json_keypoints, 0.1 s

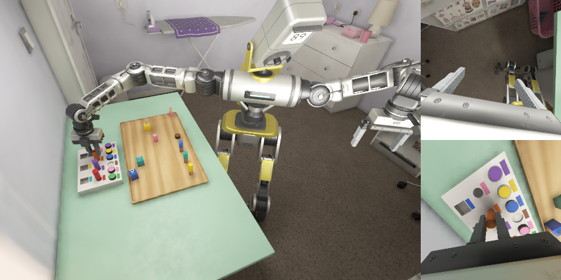R 284 -665 71, 0 0 -100, -24 97 0, 20. L 282 373 297, 0 0 -100, 0 -100 0, 110. Base. Camera 892 -83 781, -74 -10 -67, -15 99 3
{"right": {"points": [283.9, -665.1, 191.2, 289.3, -685.0, 71.2, 279.6, -645.8, 71.1]}, "left": {"points": [281.6, 373.7, 416.7, 281.7, 308.5, 296.8, 281.7, 438.5, 296.6]}, "base": [0.0, 0.0, 0.000]}

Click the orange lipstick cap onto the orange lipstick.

{"right": {"points": [284.5, -665.4, 172.0, 286.9, -675.2, 52.0, 282.0, -655.6, 52.0]}, "left": {"points": [282.3, 372.2, 416.9, 282.3, 307.2, 296.9, 282.3, 437.2, 296.9]}}
